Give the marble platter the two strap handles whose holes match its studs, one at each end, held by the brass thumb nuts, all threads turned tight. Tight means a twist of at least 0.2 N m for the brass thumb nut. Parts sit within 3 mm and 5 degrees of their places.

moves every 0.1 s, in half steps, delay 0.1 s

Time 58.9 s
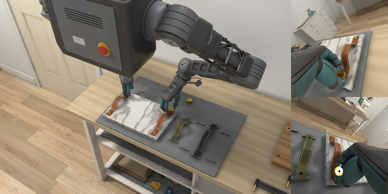C543 R518759503500600499404500471019t515529624i524564625m506564625r490543556e583667446 L462759535501600501503499600019t516469624i524436625m506435625r489457556e395664577

R499500497502608501500t502510497 L504500497501614503500
R499498497503596499500 L502500496501600503500
R498498499501588498500i499495499m500494498 L502500496501592503500
R498500499500582500500 L502500496501590503500
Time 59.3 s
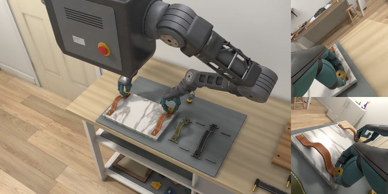C543 R519759503500600500410501544019t515530624i524564625m506564625r490543556e583664429 L462759536501600500572500570019t515470625i524436625m506435625r489457556e413666578

R496500500502578501500 L502500496502588501500
R496498498502576501500 L501500494502586501500e573488502
R496498500500578500500t501508498i499496499m500495499 L500500496502584501500
R496500500500578500500t501510498m500495498e400538415 L500500496502584501500
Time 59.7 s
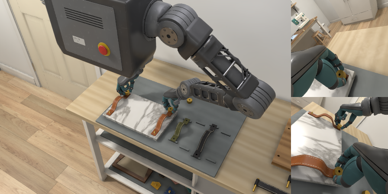C543 R519759503499600500447500585019t515530624i524564625m506564625r490543556e571669413 L463759536500600500599500516019t515470625i524436625m506435625r489457556e427664578

R496500500501576498500t501507499i500497499m500496499 L500500496502582501500t498492498i499502500m500504499
R497498501501566498500t501502500i500499500m500499500 L500500496502576501500t499497500i500501500m500501500
R498500499498548499500t501499500i500502500m500502500 L498500495502556501500t500501500i500499500m500499500
R498500499498510499500t501497499i500504500m500503499 L500500496500510500500t500503500i500496500m500496500
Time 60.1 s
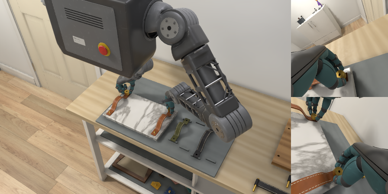C543 R519759502500600500493500600021t514529624i524564625m506565626r490543556e550675400 L463759535500600500592500462021t516471625i524436625m506435625r489457556e436663578

R497500501500470500500t501497499i500504500m500503499 L501500498500462500500t499503500i500495500m500495500e484504501
R502500501501442498500t500498500e585478544 L500500500500432500500i500497500m500497500
R502500501500430500500e596474558 L502500501499422497500i500499500
R497500501500424500500i500501500m500501500r500498504 L498502499499420497500t500502499r500501504
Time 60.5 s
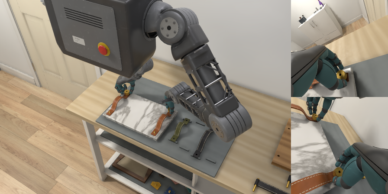C543 R519759503501600500471500596027t515526624i524568625m506568625r490543556e563672407 L463759535500600500599500488028t515474625i524432625m506430625r489457556e430664578

R502500501500424500500t500499500r500499505 L500500500500420500500r500501505
R504500500499426502500r500499505 L502498501500420500500r501501505
R504500497499426502500r500499505 L500500500498418499500i500499500r501501505
R501502498499420502500r500499504e543484583 L497500501498414499500r500501505
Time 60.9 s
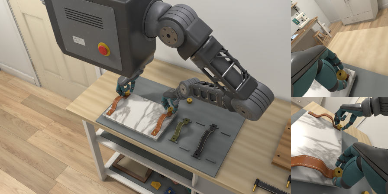C543 R519759503500600501426500568029t515525624i524569625m506569625r490542561e581665425 L463759535500600500590500544030t515476624i524432625m506430625r490458561e418666579

R500502500497412501500r500499503 L497500501498412499500r500501504
R499500502499404502500r500499502 L498500499499406497500e420492497
R498498504499394502500 L497500501501392498500
R497500501499384502500r500500501 L499500502501382498500
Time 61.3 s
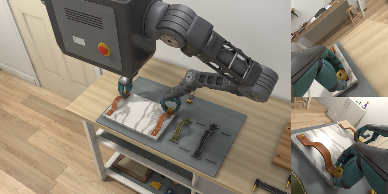C543 R519759503500600501401500511029t515525624i524569625m506569625r490540565e584665441 L462759535500600500543500590031t515476624i524431625m506430625r490460566e402665578

R496500503500378500500 L498500499499376497500
R497498501498378499500 L498500499499378497500
R499498502498386499500 L496500498499388497500
R499500502498396499500 L499500497499398497500
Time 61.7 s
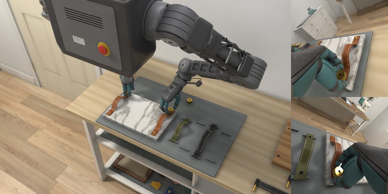C543 R518759503500600501425500433029t515525624i524569625m506569625r490540566e580669461 L462759535499600501459499591031t515476624i524431625m506430625r490460566e380662572

R500500500498398499500 L500500496499408497500
R499500502499396497500e468498585 L500500496499416497500
R499500502499396497500 L502500496499422497500
R499500502500400500500 L503500495499428497500
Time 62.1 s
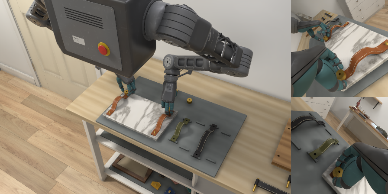C543 R518759504500600500489500401029t515525624i524569625m506569625r490540566e573669478 L462759535499600500412499548031t515476624i524431625m506430625r490460566e368662562

R498500499500404500500t500503500i500495500m500496500 L500500496501430498500t500496500i500504500m501505500e453528415
R500500500500416500500 L502500496501438498500
R497498501498432499500t500503500i500495500m500496500 L500500500500448500500t500496500i500505500m500505500
R499498502498460499500t500503500m500496500 L500500500500468500500t500496500i500505500m500500499
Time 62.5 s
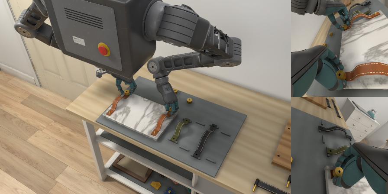C543 R518759503499600500551500414023t515527624i524565626m506566625r490540566e569668487 L463759534500600499400500504024t515473624i524434625m507434626r490460566e360667546

R499500502501484498500i500500499m500496500 L500500500502486501500t500501500i500502500m500501499
Rt500499500i499498499m501500500 Lt500497499m500504498
Rt501504499i499496499m500498499r500500499 Lt500493498i499502499m500506498r500500497
R499500502500504500500t501508498i499494499m500496498r500500497 L499500502500502500500t500496499i499501499m500504499
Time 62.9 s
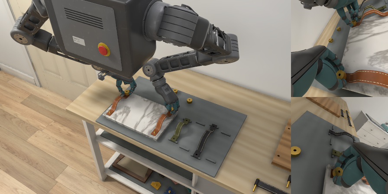C543 R518759503500600500562500421022t515527624i524564625m506565626r490540566e568667488 L463759534500600500400500493022t515472624i524436625m507435625r490460566e359668543

R499500502500522500500t501510498i499494499m500495498 L500500500500518500500t500496499i499502499r500500497
R500500500500546500500t501506499i500496499m500496498r500500497 L500500500500536500500t500495499m499504499r500500497
R500500500500572500500r500500497 L499500502500554500500t500494499e526476572
R500500500500588500500r500500497 L497500501500564500500t500493498i500503499m500504499r500500497e532478570
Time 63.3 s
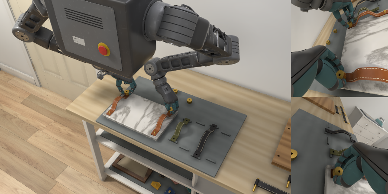C543 R518759503500600500543500410020t515529624i524563625m506564625r490540562e570669484 L463759534500600500401500510021t516472624i523436625m506436625r490460561e362665552

R502500501502598501500i499496499r500500497 L499500502500572500500t499492498m500505499r500499497
R500500500502604501500e534502434 L499500502500578500500t499491498i500504499e554480575
R501500498500608500500r500501498 L499500502501584503500m500506498r500499498
R501500498500608500500 L500500500501592503500r500499498
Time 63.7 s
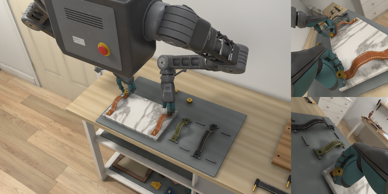C543 R518759503500600500474500403020t515529624i524564625m506564625r490540559e576670471 L462759535500600501419500559019t516470624i524436625m506436625r490459558e372661566

R500500500500608500500 L500500500499602502500
R500500500502612501500t501507498r500501498 L500500500499614502500
R501500498502616501500t501506498m500497499e528484397 L501500498499622502500
R499500497502620501500r500501499 L501500498499626502500t498493498m500505498r500499499
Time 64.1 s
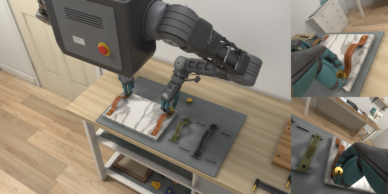C543 R518759503500600500413500451020t515529624i524563625m506564625r490542557e582668451 L462759535500600501481499598019t516471624i524437625m506436625r490458556e389665574

R498500499500620500500t501507499m500496499 L503500499501626503500t498491497
R499500497500608500500t501508499i499495499 L503500499501614503500
R500500500502596501500t501509498m500495499 L503500499502600501500e589504510
R498500499502588501500m500494498 L501500498502592501500
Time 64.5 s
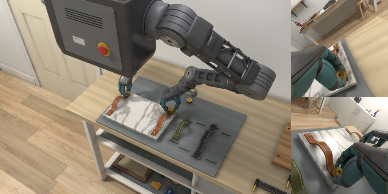C543 R519759503500600499404501529020t515529624i524563626m506565625r490542556e583664433 L462759535500600500560500580019t516471624i524437625m506436625r490457556e409667577

R498500499502582501500r500501499 L501500498502588501500
R496500500500578500500t501505499i499496499m500496499 L502500496500584500500e572492503
R496500500500576500500 L502500496500584500500
R496500500500578500500t502506498m500496498 L502500496502584501500
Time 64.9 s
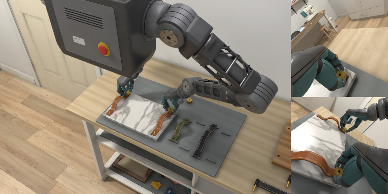C543 R519759503500600500436500577020t515528624i524563626m506564625r490543555e575667417 L462759535500600500595500530019t516471624i524437625m506436625r490457556e424666578

R496500500500578500500t502509498i499496499e400538415 L502500496502584501500
R497500501500576500500t501507498i499497499m500497499 L500500496500582500500t498494499i499502500m500504499
R498500499501568498500t501502500i500499500m500499500 L499500497500574500500t500498500i500501500m500501500e548484498
R498500499501548498500t500499500i500502500m500501500 L499500497500554500500t500502500i500499500m500499500
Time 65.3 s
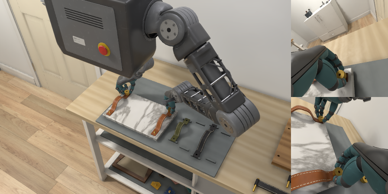C543 R519759503499600500484500599020t514528624i524563626m506564625r490543555e554674401 L462759535500600500596500472020t515471624i524436625m506436625r490457556e434663578

R498500499498508499500t500496500i500504500m500503500 L501500498500508500500t500503500i500497500m500496500
R500502500498470499500t500495500i500504500m500504500 L501500498500462500500
R502500501500442500500t500497500e586482542 L502500501500432500500
R500500500500430500500i500503500r500499502 L500500500500422500500i500499500m500498500r500500501
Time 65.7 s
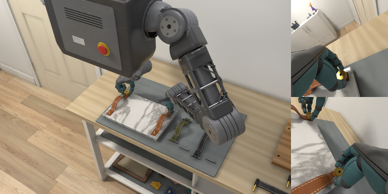C543 R519759502500600500483500599028t514524624i524567626m506568626r490543555e558673404 L462759535500600500597500474026t516474624i524434625m506433625r490457556e432664578

R497500501500426500500t501500500r500498506 L500500500500418500500r500501502
R504500502500424500500r500497506 L501500503501418498500i500498500r500501505
R503500499499424502500r500498506e581466588 L501500503499420497500r500501505
R503500499499424502500r500499505 L497500501498420499500t499501500r500501505
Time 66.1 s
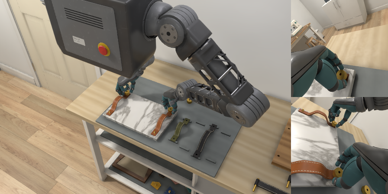C543 R519759503501600501436500577030t515524624i524569626m506569626r490541561e578666420 L463759535500600501595500531028t516475624i524432625m506431625r490458559e421666578

R500502500499420502500 L498500499498416499500i500499500r500501504
R502500501500414500500 L498500499498410499500r500501504
R499500502499406502500r500500501 L498500499499404497500e419494497
R496500500497392501500 L497500501501392498500
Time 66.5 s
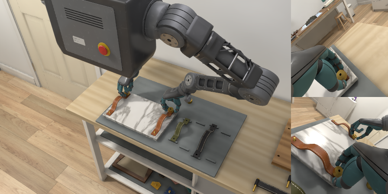C543 R519759503501600501404500529030t515524624i524570626m506569626r490540565e584664437 L462759535500600500559500581029t515475624i524431625m506431625r490459565e406666578

R496500503499382502500 L497500501501382498500
R498498504499378502500 L497500501499376497500
R499498502498378499500 L496500498499378497500
R499498502498386499500 L498500499499386497500
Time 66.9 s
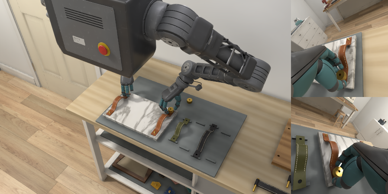C543 R518759503499600501413500450030t515524624i524570626m506569626r490540566e581668457 L462759535499600501479499598029t515475624i524431625m506431625r490459565e384663573

R499500502498392499500 L499500497499396497500
R500500500498394499500 L502500496499406497500
R499500502499394497500 L502500496499416497500
R499500502501396498500 L503500495499424497500
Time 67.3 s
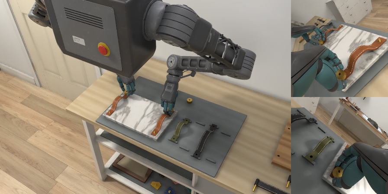C543 R518759503499600500473500404030t515524624i524570626m506569626r490540566e575670474 L462759535499600500419499559029t515475624i524431625m506431625r490459565e370662565

R497500501500400500500e469490569 L501500494499428497500
R498500499498404499500t500504501i500494500m500494500 L500500496501430498500t500496500i500504500m501504500e453526413
R499500502498418499500 L501500498501438498500
R499500502500434500500t500505500i499494500m500494500 L500500500503450499500t500496500i500504500m500505500
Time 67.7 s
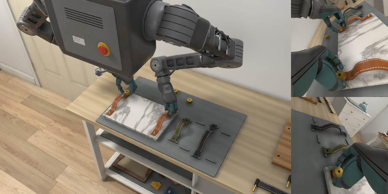C543 R518759503500600500542500409026t515526625i524566626m506566626r490540566e569668486 L462759535500600500401500512025t515473624i524433625m506433625r490459565e361666549

R500498500500462500500t500506499i499498499m500499499 L501500498502470501500t500497500i500504500m499500500
Ri499497499m500497499 L500500500t500496500i500504500m500499500
Rt500509497i499495498m500496498r500500498 Lt500498500i499501500m500503499
Rt501512496i499493498m500493497r500500497 Lt501494498i499502499m500506498r500500498
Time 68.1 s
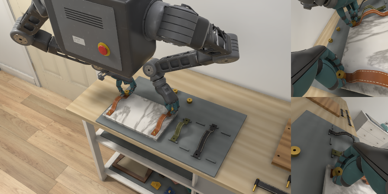C543 R518759503500600500562500421021t515528625i524565626m506565626r490540566e568667489 L462759534499600500400499494021t515471624i524436626m506433626r490459565e359668542

R499500502500504500500r500500497 L500500500500502500500r500500497
R499500502500524500500r500500497 L500500500500518500500r500500497
R499498502500548500500t501511497r500500497 L500500500500538500500r500500497
R502498501501574498500r500500497 L499500502500556500500t500495499r500500497e528476577
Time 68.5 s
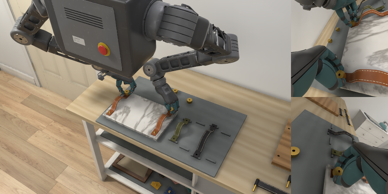C543 R518759503500600499553500415020t515529624i524564625m506564625r490540562e569668486 L463759534500600500400500502020t516471624i524436625m506435625r490459562e361667548

R500498500503590499500 L499500502500564500500e532478573
R500498500502600501500r500501497 L499500502500572500500t499494498i500503499r500499497
R500500500500604500500 L499500502500578500500t498492498e552482574
R500500500500608500500 L501500503500584500500t499490498i499504499m500505499r500499497
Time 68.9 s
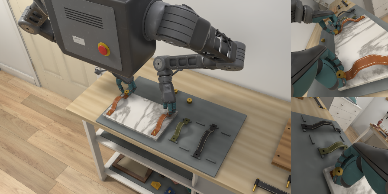C543 R518759503500600500491500400020t515529624i524564625m507564625r490541558e574670474 L462759534500600501412500547020t516471624i524436625m506435625r490459559e369662563

R500498500502608501500r500501498 L500500500499594502500t498491498
R501498498502608501500e534492412 L502500501501604503500m500505498r500499498
R500500500500612500500 L502500501499616502500
R500500500500616500500r499501500 L503500499499624502500
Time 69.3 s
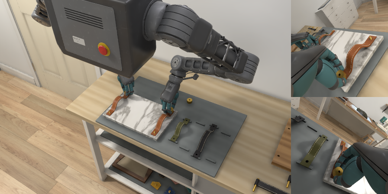C543 R518759503500600500424500435019t513529624i524563625m507565625r490542556e581669456 L462759535500600501461499592019t517470624i523436625m506435625r490458556e384664572

R501500498502620501500 L503500499499626502500
R500500500502620501500t506511498i499495499r500501500 L504500500501624503500t495491497
R500498500502608501500 L504500497501614503500
R500500496500596500500t510511498m499494498 L506500496502602501500t493492497i500502499
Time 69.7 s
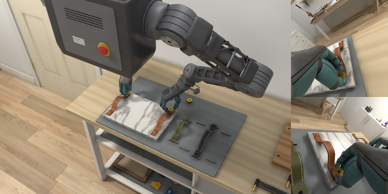C543 R518759504500600500401500514018t510530624i524563625m507562625r490543556e583665436 L462759535500600500546500589018t518469624i523437625m506435625r490457556e405668577

R498500495500588500500i498493498m499496499 L505500496502592501500e580500505
R496500494500582500500 L505500496502588501500
R494500495500578500500 L505498494500586500500e576492505
R493502492500578500500 L505498489500586500500e573490502
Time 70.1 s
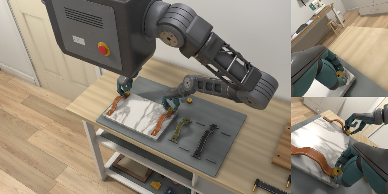C543 R519759504500600500427500568017t511530624i524564626m506561624r490543556e578666421 L462759536500600500590500544015t520467623i523439624m506435625r490457556e419667578

R492502494500578500500t511511497m500498499e416534414 L506498488500586500500e568492499
R490502493500578500500 L501500489502586501500
R491502495500576500500t507507499i499495499m500499500 L501500489500584500500t495496499m500505499
R491502495500566500500t500503500i500499500m500499500 L500500487500576500500t499500500i500501500m500501500
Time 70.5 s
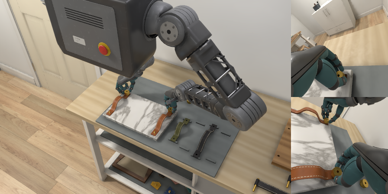C543 R519759503500600500473500596018t512529624i524563625m506561624r490543556e559673404 L463759537500600500599500485016t519467623i523439624m506435625r490457556e431664578

R491502495498546499500t499500500i500502500m500501500 L498500486500556500500t498503500i500498500m500498500
R493502496499512497500t500498500i500505500m500503500 L500502487500516500500t497504500i500496500m500496500
R495504497501478498500t502496500i500506500m500505500r500500501 L500502491500474500500t497502500
R497504501500446500500t504496500m501506500r500498505 L501500494498442499500
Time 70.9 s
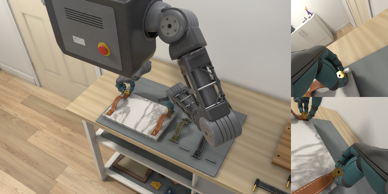C543 R519759502500600500495500600023t509527624i524567626m505564625r490543556e552674401 L462759536500600500592500460023t521472623i523436624m506432625r490457556e434664577

R500502500498428499500t504498500i500502500m501505500r500499505 L500500496498428499500i500499500
R504500500498422499500t503500500r500499505e604466573 L502500501501424498500
R504500497500424500500t502506500i500494500m500496500r500499506e577472569 L500500500501428498500t495502501i500500502m500505500r500502510
R499500497499434502500 L498500499498440499500t496503501i500496501
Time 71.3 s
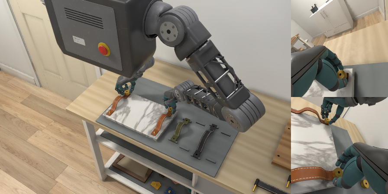C543 R519759503500600500448500586030t514525624i524569626m506570625r490541562e573668415 L463759535500600500600500509024t519472623i523434624m506431625r490458556e425666578

R502500501500450500500t501505500i500494500m500496500r500499503 L500500500498454499500m500505500
R502500501500470500500t500499500i500496500 L502500501500472500500t500499500i500501500m500501500
Rt500504499i499497499 Lt500494499i500505500m500502499
Rt500509497i499496498m500497499r500500497 Lt501490498i500507499m500504498r500500497
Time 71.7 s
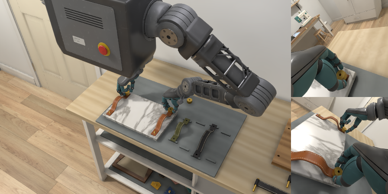C543 R519759503500600501425500566022t515527625i524564626m506566625r490540566e579666422 L462759535500600500593500537025t515474624i523433625m506435626r490459565e420667578

Rt500512497i499495498m500496498
Rt500513497i499493498m500494498r500500497 L500500500500502500500t501491498i499505499m500505498r500500497
R500502500500508500500t501520494i498489497m500491497r500500497 L500500500500510500500t501484496i499507498m500508497r500500497
R500502500500516500500t502523492i498487496m499489496 L500500500500520500500t502481494i499509497m500509496
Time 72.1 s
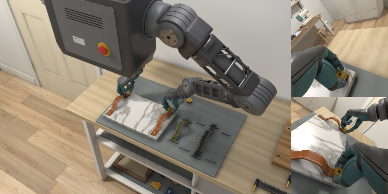C543 R519759503500600500425500566019t515530624i524564625m506565625r490540563e579666422 L462759535500600500593500536020t515471624i523436625m506436625r490459562e421667578

R498502499500528500500t502524491i498486495m499488495r500500497 L500502500500532500500t502479493i499511497m500511496r500500497
R499502502500538500500r500501497 L500502500500542500500r500499497
R497502501500542500500i498487496 L500500500500548500500t500478492i498512496
R498500504500544500500t505524491r500501498 L501500503500550500500t499477492i498514496m499511496r500499498
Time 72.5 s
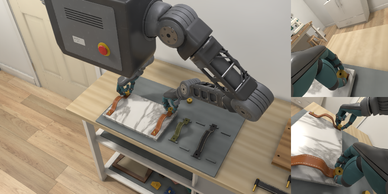C543 R519759502500600500441500581017t512531624i524562625m506565625r490541559e572669414 L462759535500600500599500512018t519470624i524436625m506438625r490459558e426666577

R500500504500546500500 L501500503502550501500t497477492m499510496r500499498
R500500504500548500500t509523492i498490497r500501498 L501500503502550501500t495477492e536488500
R500500504501552498500t511522493i498491497m500489496 L501500503500550500500
R501500503501556498500t513521493i498493497r500501499 L500500504500548500500t492479492m501508496
